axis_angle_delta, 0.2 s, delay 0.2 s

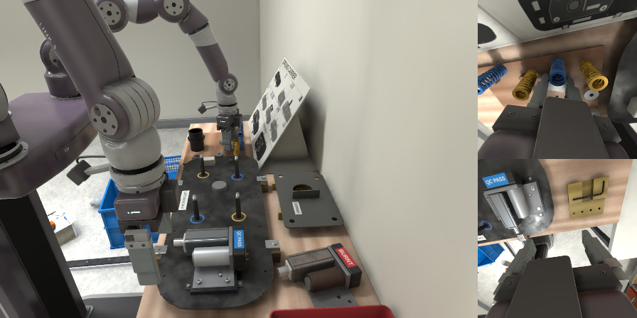R 376 -332 147, 0 -1 -100, 1 -100 1, 94. L 473 323 -6, 0 0 -100, -35 -94 0, 35. Base. Camera 511 -697 497, -1 88 -48, 100 -2 -5

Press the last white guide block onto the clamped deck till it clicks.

right position: 0.0 0.0 0.0
left position: 0.1 0.0 2.9; rotation: 0.09 -1.00 0.00 0.1; gripper: 0.0
base: 0.0 0.0 0.0
